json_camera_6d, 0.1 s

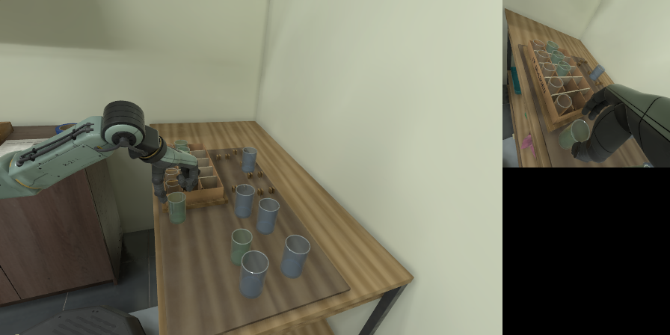R -209 64 679, -10 86 50, 57 -36 74, 60, tips 20 16 149, 31 96 150, 8 95 150, -13 49 79. Base. Camera 1331, 10 -86 -50
{"arm": {"position": [-0.209, 0.064, 0.679], "rotation": [-0.816, -0.361, 0.452, 0.570, -0.364, 0.737], "gripper": 0.060, "thumb": [0.020, 0.016, 0.149], "index": [0.031, 0.096, 0.150], "middle": [0.008, 0.095, 0.150], "ring": [-0.013, 0.049, 0.079]}, "base": [0.000, 0.000, 0.000]}

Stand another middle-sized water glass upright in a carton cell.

{"arm": {"position": [-0.210, 0.069, 0.682], "rotation": [-0.816, -0.361, 0.452, 0.570, -0.364, 0.737], "gripper": 0.055, "thumb": [0.020, 0.020, 0.149], "index": [0.030, 0.092, 0.150], "middle": [0.008, 0.091, 0.150], "ring": [-0.013, 0.049, 0.079]}, "base": [0.000, 0.000, 0.000]}
